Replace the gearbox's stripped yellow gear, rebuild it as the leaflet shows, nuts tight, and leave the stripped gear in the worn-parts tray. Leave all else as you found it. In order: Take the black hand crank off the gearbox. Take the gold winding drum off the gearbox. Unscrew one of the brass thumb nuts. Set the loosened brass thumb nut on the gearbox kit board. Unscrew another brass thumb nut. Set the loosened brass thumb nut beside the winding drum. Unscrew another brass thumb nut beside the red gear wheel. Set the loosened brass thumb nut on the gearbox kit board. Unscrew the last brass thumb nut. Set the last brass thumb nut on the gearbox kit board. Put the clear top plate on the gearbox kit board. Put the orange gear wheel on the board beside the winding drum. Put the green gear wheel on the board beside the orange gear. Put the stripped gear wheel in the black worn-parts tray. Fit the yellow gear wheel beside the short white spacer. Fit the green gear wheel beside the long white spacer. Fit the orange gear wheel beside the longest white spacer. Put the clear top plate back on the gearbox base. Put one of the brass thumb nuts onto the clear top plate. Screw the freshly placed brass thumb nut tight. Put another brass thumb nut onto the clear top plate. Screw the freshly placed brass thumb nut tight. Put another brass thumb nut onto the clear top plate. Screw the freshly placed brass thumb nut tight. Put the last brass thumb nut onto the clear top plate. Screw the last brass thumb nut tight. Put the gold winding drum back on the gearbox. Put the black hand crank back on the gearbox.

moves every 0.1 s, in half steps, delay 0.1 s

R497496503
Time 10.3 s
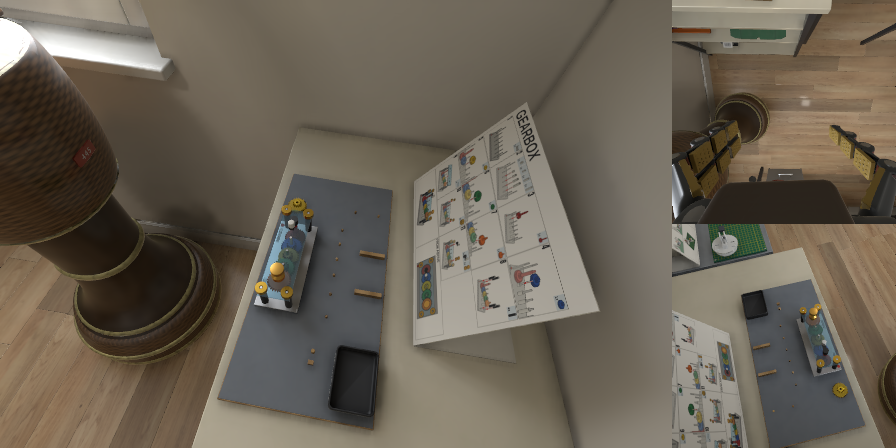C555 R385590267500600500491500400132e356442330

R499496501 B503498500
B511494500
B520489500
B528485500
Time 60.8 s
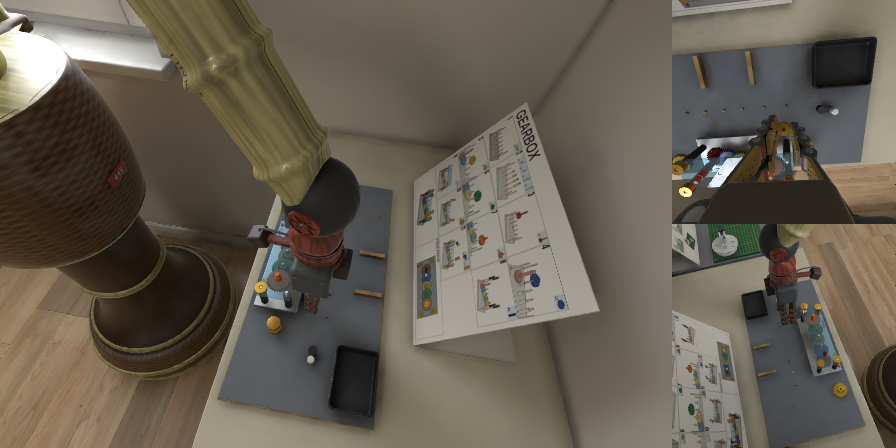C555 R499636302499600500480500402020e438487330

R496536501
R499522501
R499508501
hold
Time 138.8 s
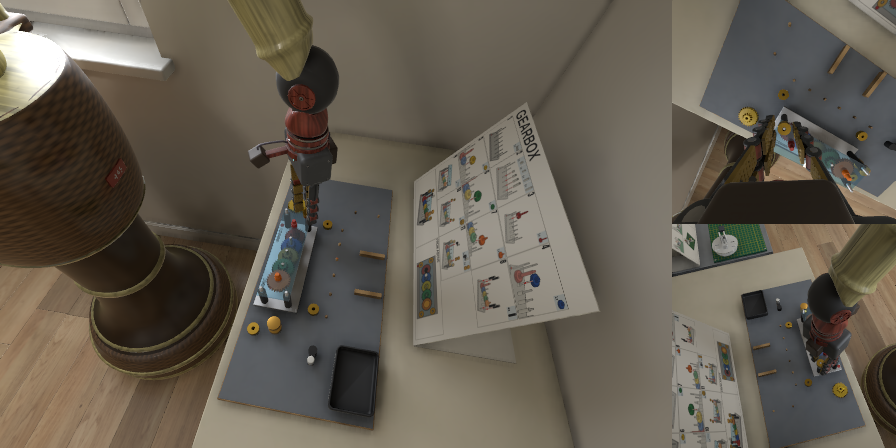C555 R494628347500600500517500402029e435473356

R499496499500620500500
R497496500499618499500
R497498500499618499500
R497498500500618500500
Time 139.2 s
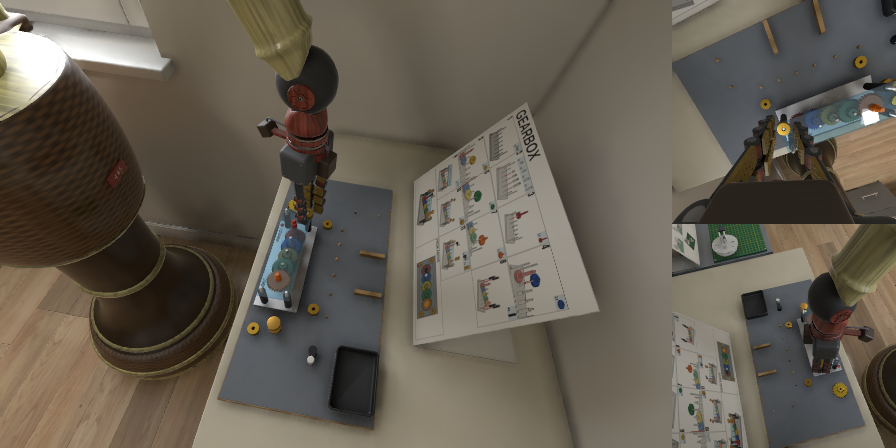C555 R494628347500600500434500425029e434472356

R497498500500618500500
R499496499500620500500
R499496499500620500500
R499496499500618500500
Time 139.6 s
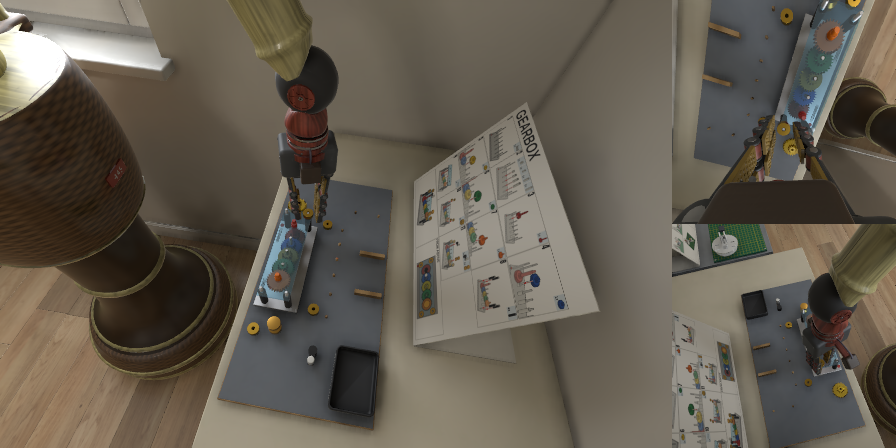C555 R495628347500600500400500506029e435473356

R497496500500618500500
R497496500500618500489
R497496500500618500500
R497498500500602500500
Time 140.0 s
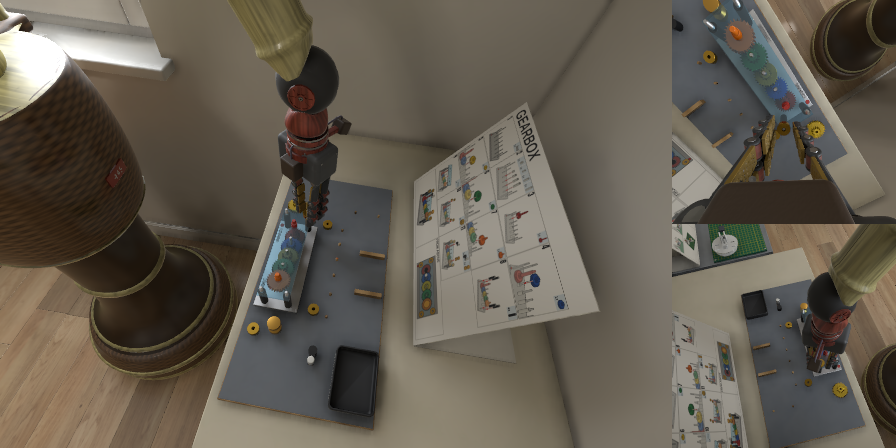C555 R494628347500600500442500581029e434472356

R499498499500520500500
R499498499500430500500
R499496499500388500500
R497496500500382500500
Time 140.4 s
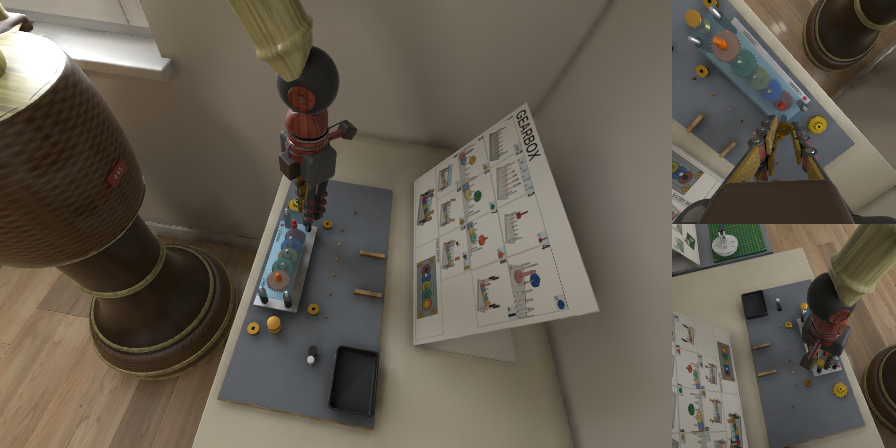C555 R494628347500600500422500562021e435473356

R497496500501382499500
R497496500501380499496
R497496500501380499500
R497496500500382500500
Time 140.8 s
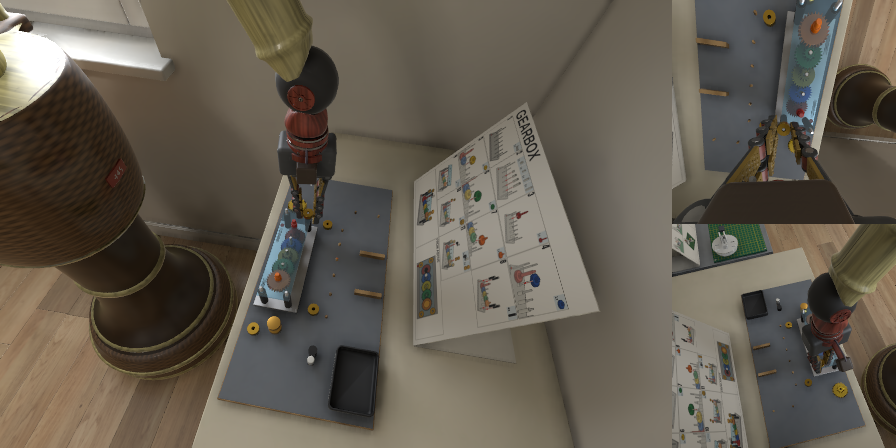C555 R494628347500600500403500477021e434472356

R497496500500382500500
R497496500501382501500
R497496500501382501500
R497496500500382500500
